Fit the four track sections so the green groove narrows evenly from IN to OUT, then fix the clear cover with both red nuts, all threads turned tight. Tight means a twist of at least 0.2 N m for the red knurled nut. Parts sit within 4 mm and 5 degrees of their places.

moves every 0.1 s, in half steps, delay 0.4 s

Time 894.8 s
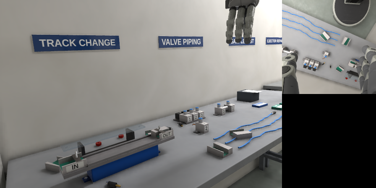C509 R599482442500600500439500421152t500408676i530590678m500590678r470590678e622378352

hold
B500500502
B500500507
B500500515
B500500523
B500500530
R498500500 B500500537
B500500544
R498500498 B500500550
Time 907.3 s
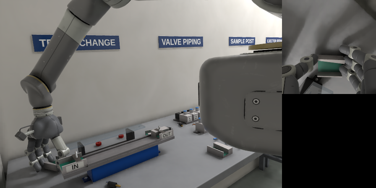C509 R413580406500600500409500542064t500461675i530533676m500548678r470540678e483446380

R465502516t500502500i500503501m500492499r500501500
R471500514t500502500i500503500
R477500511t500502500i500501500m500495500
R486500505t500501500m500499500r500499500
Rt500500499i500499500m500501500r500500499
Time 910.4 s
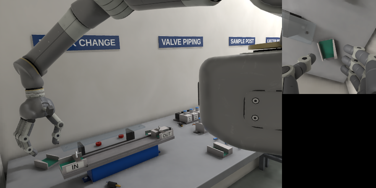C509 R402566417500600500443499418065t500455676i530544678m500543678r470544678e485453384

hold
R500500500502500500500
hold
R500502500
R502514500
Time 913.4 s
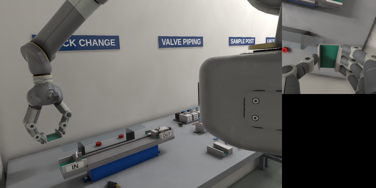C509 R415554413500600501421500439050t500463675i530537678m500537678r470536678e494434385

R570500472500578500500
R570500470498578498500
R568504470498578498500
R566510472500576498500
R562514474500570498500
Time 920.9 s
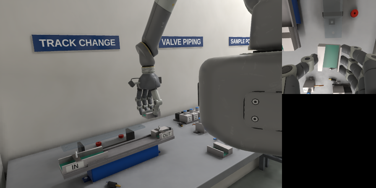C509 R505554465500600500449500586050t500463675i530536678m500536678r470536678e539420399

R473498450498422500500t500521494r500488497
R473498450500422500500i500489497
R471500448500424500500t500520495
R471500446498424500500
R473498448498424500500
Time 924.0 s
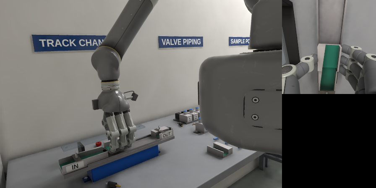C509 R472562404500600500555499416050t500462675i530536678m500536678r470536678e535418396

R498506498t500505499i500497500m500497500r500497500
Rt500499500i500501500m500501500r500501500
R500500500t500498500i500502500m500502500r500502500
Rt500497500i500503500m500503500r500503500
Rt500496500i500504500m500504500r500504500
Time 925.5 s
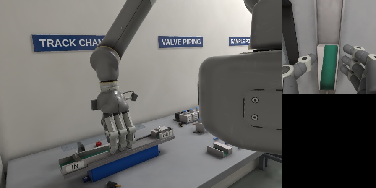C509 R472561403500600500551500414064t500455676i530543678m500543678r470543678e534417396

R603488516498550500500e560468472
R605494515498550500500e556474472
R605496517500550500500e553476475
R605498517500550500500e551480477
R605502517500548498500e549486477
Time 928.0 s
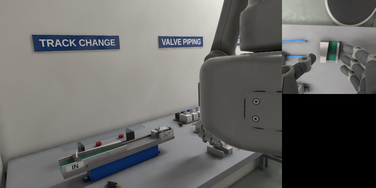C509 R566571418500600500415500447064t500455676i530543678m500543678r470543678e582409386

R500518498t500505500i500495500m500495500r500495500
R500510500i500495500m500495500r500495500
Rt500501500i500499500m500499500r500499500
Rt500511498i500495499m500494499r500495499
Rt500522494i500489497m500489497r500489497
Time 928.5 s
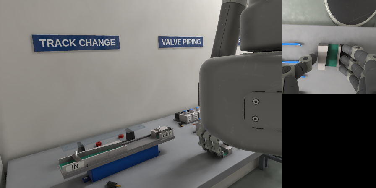C509 R566579418500600500415500447057t500459676i530540678m500539678r470540678e579415392

R500496500t500530490i500485496m500484496r500485496
R498482500t500527491i500486497
R494462498500498500500t500527492i500485497m500484497r500485497
R482436497500490500500t500526492
R466416498500480500500t500525492
R444416498500466500500t500525493i500486497m500485497r500486497
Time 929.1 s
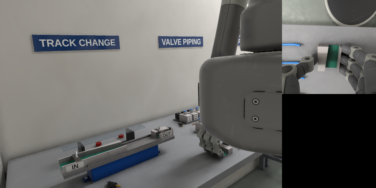C509 R566580418500600500415500447050t500463675i530536678m500536678r470536678e578416392

R424426497498456500500t500524493
R409440494498448500500t500523493i500487497r500487497
R401454494500442500500t500523494m500486497
R395466495500440500500e472494506
R391476495500440500500e473504516
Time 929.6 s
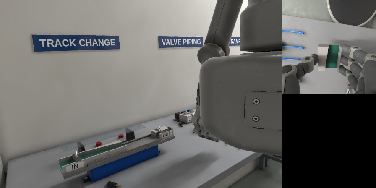C509 R558562417500600501425500434050t500463675i530536678m500536678r470536678e580403381

R391484495498438502500t500523494i500488498e467510522
R389488493498438502500e463516524
R389490493500438502500e460520529
R389496493500438500500e456526533
R391506495500438500500t500522494m500487497r500488498
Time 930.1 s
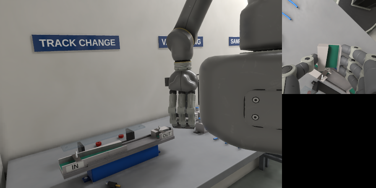C509 R531550416500600500470500405050t500463675i530536678m500536678r470536678e572399380

R399518494500442502500
R418536495500454502500t500521494
R442550496502466502500
R466550498502480502500
R488538499500492502500i500489498r500489498
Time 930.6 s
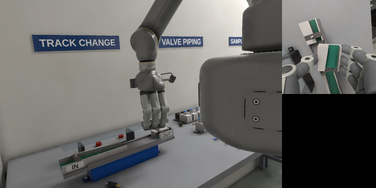C509 R501549414501600499529499404050t500463675i530536678m500536678r470536678e560406388

R498520498
R502506500
hold
hold
R498500500
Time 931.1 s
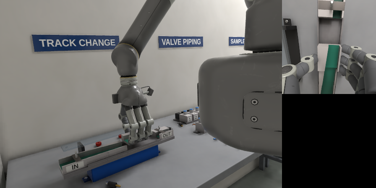C509 R486561413500600499555499416050t500463675i530536678m500536678r470536678e549417397

R494502498500500498500
R492506497
R494510496
R496510496
R496508496t500515496i500492498m500491498r500492498
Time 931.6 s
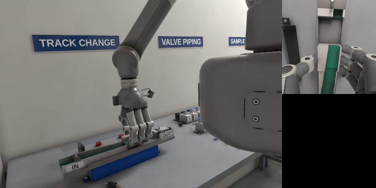C509 R486562413500600499555499416050t500463675i530536678m500536678r470536678e548417398

R496506498t500505499i500497499m500497499r500497499
Rt500499500i500501500m500501500r500501500
Rt500498500i500502500m500502500r500502500
R500500498t500497500i500503500m500503500r500503500
Rt500496500i500504500m500504500r500504500
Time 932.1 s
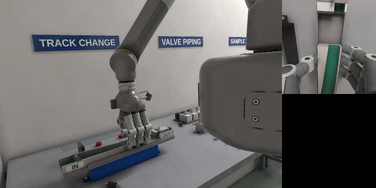C509 R484565412500600499555499416050t500462675i530536678m500536678r470536678e546419399

Rt500494500i500505500m500505500r500505500
Rt500496500
R502498500t500497500
R504486502500502500500
R508474503500508500500
R520464507500518500500
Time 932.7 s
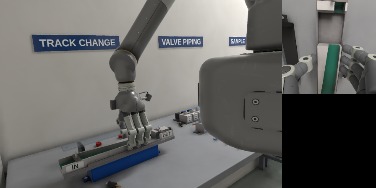C509 R484565412500600499555499416062t500456675i530542678m500542678r470542678e545419399

R535458510500530500500
R551460517500544500500e545466477
R566466522500556500500e549468475
R576474525500566500500e546468473
R582480527500572500500
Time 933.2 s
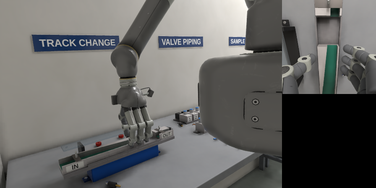C509 R487560413500600500549500413065t500455675i530543678m500543678r470543678e548415396

R584484527500572500500
R586488527498572498500
R584490529500572498500
R582492529500574500500
R584494527500572500500
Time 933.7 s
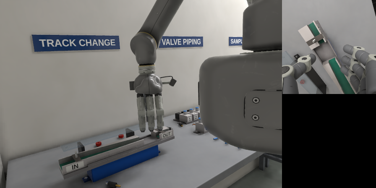C509 R505551419500600500495500400065t500455675i530543678m500543678r470543678e560406389

R584496527500572498500
R584498527500572498500
R584500527500572500500e529500490
R584500527500572500500e530502492
R584500529500572498500e522502495
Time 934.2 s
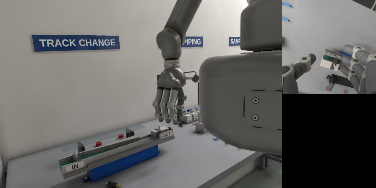C509 R528549426500600500431500427065t500455675i530543678m500543678r470543678e569401382

R584502527500572498500
R584506527500572500500
R584508527502572500500
R584508529502572498500
R584510527500572498500
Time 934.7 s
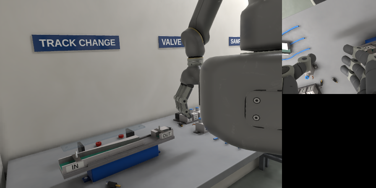C509 R552548434500600499401500489065t500455675i530543678m500543678r470543678e576400380

R584514527500572500500
R584522527500572500500
R582528527500572500500
R576536525502566498500
R570542524502560498500
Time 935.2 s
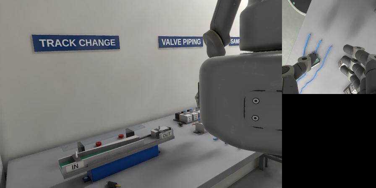C509 R575550441500600500417500556065t500455675i530543678m500543678r470543678e581404381

R553550517502546500500
R539554512500532500500
R522546507500518498500
R508536503502508498500e509526513
R502518500
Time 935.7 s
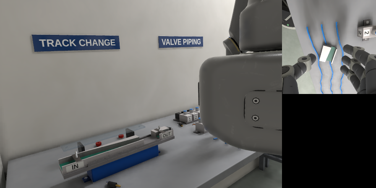C509 R597559448500600500469500595065t500455675i530543678m500543678r470543678e586413387

hold
R498498500
hold
hold
hold
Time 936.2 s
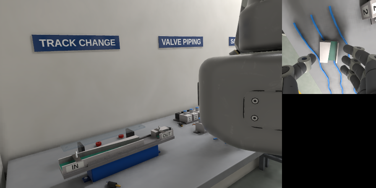C509 R602570450500600500485500599065t500455675i530543678m500543678r470543678e590422392

R500514500
R500530502m500499500
R500536502t500505500i500498500m500497500r500498500
R500532500t500503500i500497500r500497500
R500526500t500505500i500495500m500495500r500495500
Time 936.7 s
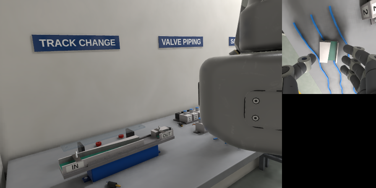C509 R602570450500600500485500599065t500455675i530543678m500543678r470543678e590422392

R500520498t500505500i500495500m500495500r500495500
R500510500i500495500m500495500r500495500
Rt500499500i500495500m500496500r500495500
Rt500509498i500496499m500496499r500496499
Rt500520495i500491498m500490498r500491498
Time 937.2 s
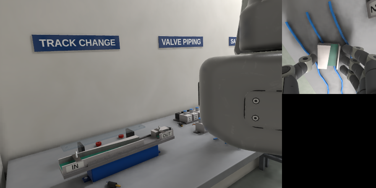C509 R602578450500600500485500599059t500458675i530541678m500540678r470541678e590428395

R500496498t500531490i500487496m500486496r500487496
R498482498500498500500t500529491i500487497m500486496r500487497
R494464498500494500500t500529491i500485496m500483496r500485496
R484444495500484500500t500527492i500485497m500484496r500485497
R471428492500472500500t500526493
R453428487500454500500t500525493i500486497m500485497r500486497
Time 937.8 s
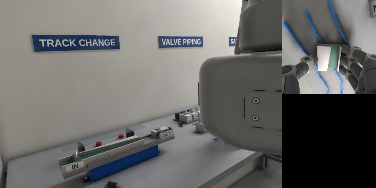C509 R602579450500600500485500599050t500463675i530536678m500536678r470536678e590428395

R437436482500438498500
R427448479500428498500t500524493i500487497m500486497r500487497
R423458479498424498500
R422468477498422498500
R420472477498422498500
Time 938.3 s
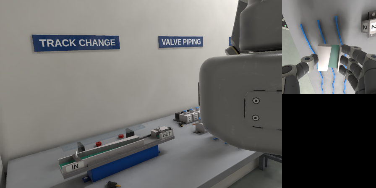C509 R594563448500600501457499590050t500462675i530536678m500536678r470536678e586413388

R420478477498424498500e487480487
R422482477498424498500
R425484479498422498500t500523493
R421486479498422498500
R420490477498424498500
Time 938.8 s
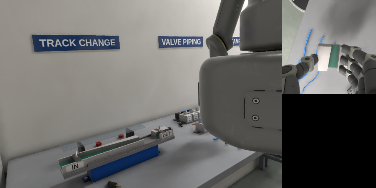C509 R575554443502600501411501545050t500462675i530536678m500536678r470536678e581405383

R422492477498424498500
R423492479498424500500
R422494477498424498500
R422494477498424498500
R420496477498424498500
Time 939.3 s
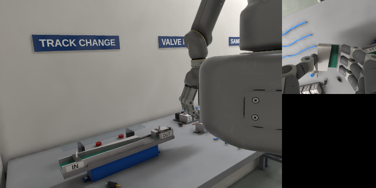C509 R551550436503600502407504465050t500462675i530536678m500536678r470536678e574401381

R422498477498424498500e481510513
R423498479498422496500e479514517
R421500479496422496500
R422504477496424498500
R425508479498428498500
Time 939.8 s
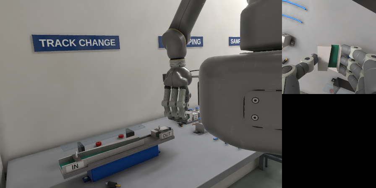C509 R531548430504600503448504414050t500462675i530536678m500536678r470536678e569401383

R431512478498432498500
R441518482498442498500
R455524487498454498500
R474526494500472500500
R486524497500486500500
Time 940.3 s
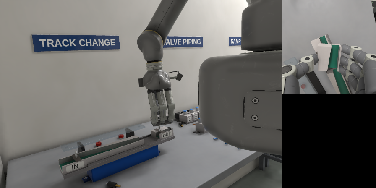C509 R510549424505600503519502402050t500462675i530536678m500536678r470536678e562406388

R494514498
hold
hold
hold
hold
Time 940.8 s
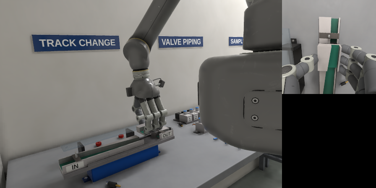C509 R500556422506600504554500416050t500462675i530536678m500536678r470536678e554412394

R500502500
R500506498
R500508498
R500508500
R498506498
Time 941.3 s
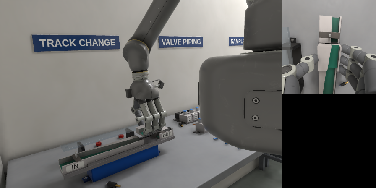C509 R499557422506600503554500416050t500462675i530536678m500536678r470536678e554412394

R498504498
R500506498496498504500
R502508500495498508500
R502512502495500508500e529520512
R500514502
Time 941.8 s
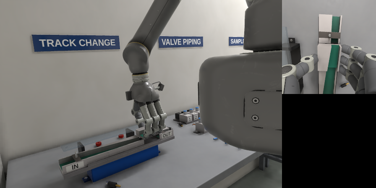C509 R499559421505600503554500416050t500462675i530536678m500536678r470536678e553413395

R500514500498500502500
R500512500
R500510500
R500510500
hold
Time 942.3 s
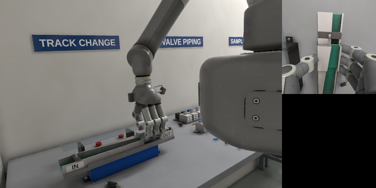C509 R499562421501600500555499416050t500462675i530536678m500536678r470536678e558417398

hold
hold
Rt500512498i500494499m500493499r500494499
R500500498t500501500i500499500m500499500r500500501
Rt500499500i500502500m500502500r500502500
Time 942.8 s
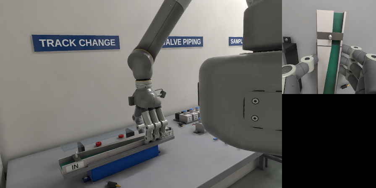C509 R499565422500600499555499416050t500462675i530536678m500536678r470536678e557419399

Rt500499500
R500492500
R496478502t500499500i500502500m500502500r500502500
R479466509t500495500i500504500m500505500r500504500
R451460519i500504500r500504500
R428468529t500496500m500503500
R412484536
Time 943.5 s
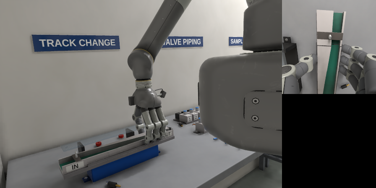C509 R499563421500600500555499416055t500460676i530538678m500538678r470538678e558418398

R404494540e445538521
R404498540e441544522
R406502538e439544518
R410506536502500502500e437544512
R430512528e448540509
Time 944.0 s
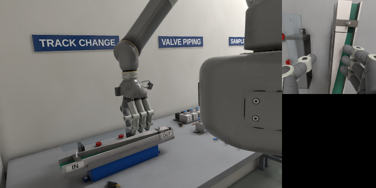C509 R484556427500600499555499416063t500456675i530542678m500542678r470542678e550419399

R455516519
R479512511
R492506504
hold
hold
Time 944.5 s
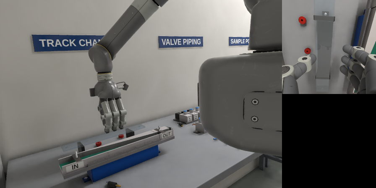C509 R460557437500600499555499416063t500455675i530542678m500542678r470542678e534432404

hold
R500514500
R500528500t500503500i500498500m500497500r500498500
R500534500t500507500i500497500m500496500r500497500
R500530500t500503500m500497500
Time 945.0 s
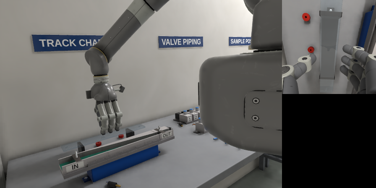C509 R457559439500600500555500416063t500455675i530542678m500542678r470542678e531434404

R500524498t500505500i500495500m500495500r500495500
R500518498t500505500i500495500m500495500
R500508500i500495500m500495500r500495500
Rt500499500i500495500m500496500r500495500
Rt500505499i500497500m500497499r500498500
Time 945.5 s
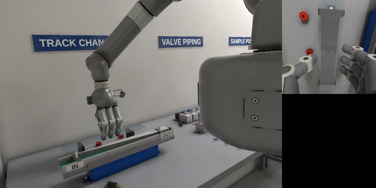C509 R457565439500600500555500416056t500459676i530540678m500539678r470540678e530438406

R500500500t500517495i500493498m500491498r500493498
R500498500t500529491i500488497m500487497r500488497
R500486498t500529490i500486496m500486496r500487496
R504472494t500529490i500485496m500484496r500485496
R513452481t500528491
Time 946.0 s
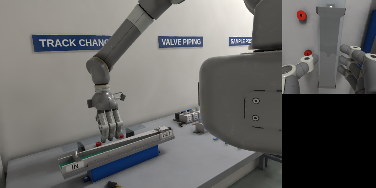C509 R457568439500600500555500416049t500462676i530534678m500534678r470534678e530440406

R524440464t500527491
R537446446t500526492r500486497e539438480
R546460431i500486497e543440477
R551476425t500525492m500485497e539444476
R551486423e532450474
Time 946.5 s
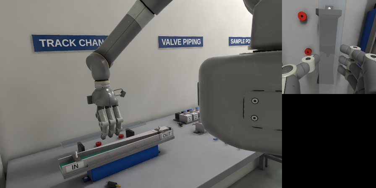C509 R458562437500600500555500416046t500465675i530534678m500534678r470534678e532434404

R549496423r500487497e525460476
R546504431e519470481
R533512452
R516514475t500524493i500487497m500486496
R505510492
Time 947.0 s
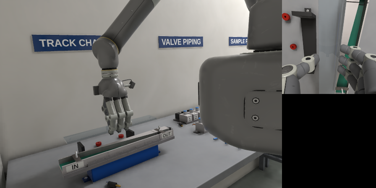C509 R471553419499600501555501416046t500465675i530534678m500534678r470534678e542418398

hold
hold
hold
R498502500
R498506500
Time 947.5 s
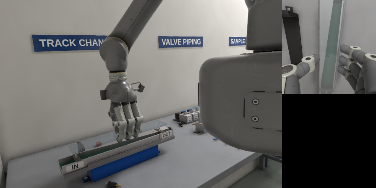C509 R478555407500600500555500416046t500465675i530534678m500534678r470534678e544414395

R500506500
R500506500
R500510500
R500514500
R500514500
